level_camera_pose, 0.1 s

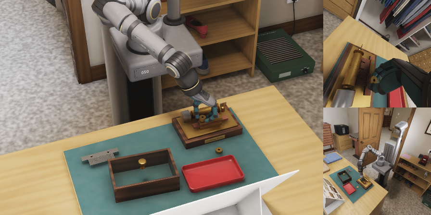R 93 1125 1276, -17 99 2, 97 17 -19, 17, tips 12 24 105, 20 54 105, 5 54 106. Base. Camera 1221, -2 65 76, 100 3 0
R523781569483599502597517481017t500500500i500500500m500500500 B500500500

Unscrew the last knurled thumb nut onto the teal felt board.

R523781569485599492588517545002t500504499i500497499m501499499
